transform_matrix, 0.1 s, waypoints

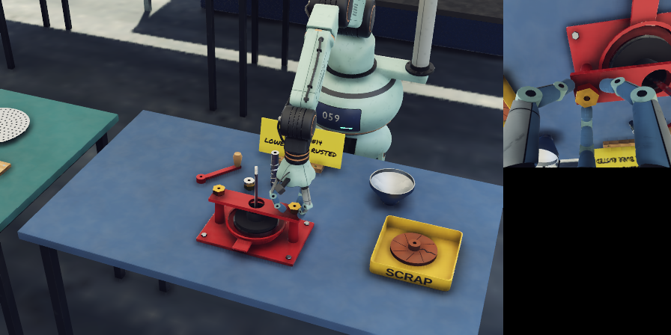R 625 38 901, -1 -1 -100, -61 -79 1, 40, tips 0 -28 147, 25 14 146, -25 14 147. Base. Camera 2041 475 2047, -77 -30 -57, -36 93 0
matrix: 0.794 -0.607 -0.006 0.625 -0.608 -0.794 -0.007 0.038 -0.001 0.009 -1.000 0.901; gripper: 0.040; thumb: 0.000 -0.028 0.147; index: 0.025 0.014 0.146; middle: -0.025 0.014 0.147
base: 0.000 0.000 0.000

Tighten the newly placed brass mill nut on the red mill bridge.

matrix: 0.983 -0.182 -0.007 0.625 -0.182 -0.983 -0.002 0.038 -0.007 0.003 -1.000 0.900; gripper: 0.045; thumb: 0.000 -0.031 0.147; index: 0.026 0.015 0.146; middle: -0.026 0.015 0.147
